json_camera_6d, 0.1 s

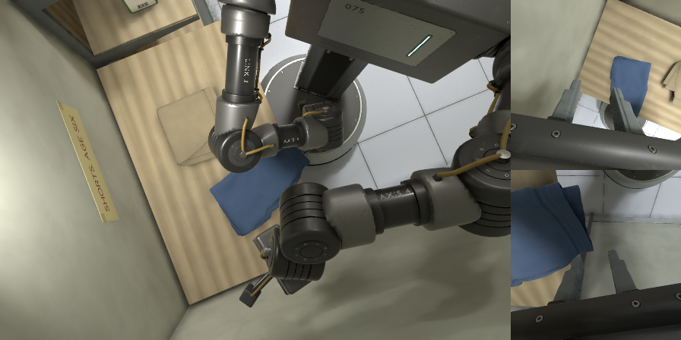R 173 -67 1165, 5 33 94, 81 -57 16, 34. L 35 183 743, -11 29 95, -53 -83 19, 40. Base. Camera 1226, 0 -7 -100
{"right": {"position": [0.173, -0.067, 1.165], "rotation": [-0.586, -0.755, 0.294, 0.809, -0.566, 0.160], "gripper": 0.034}, "left": {"position": [0.035, 0.183, 0.743], "rotation": [-0.843, 0.477, -0.247, -0.525, -0.828, 0.194], "gripper": 0.040}, "base": [0.000, 0.000, 0.000]}

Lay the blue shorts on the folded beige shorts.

{"right": {"position": [0.176, -0.063, 1.156], "rotation": [-0.531, -0.768, 0.359, 0.839, -0.536, 0.095], "gripper": 0.034}, "left": {"position": [0.035, 0.182, 0.743], "rotation": [-0.844, 0.477, -0.247, -0.525, -0.828, 0.195], "gripper": 0.040}, "base": [0.000, 0.000, 0.000]}
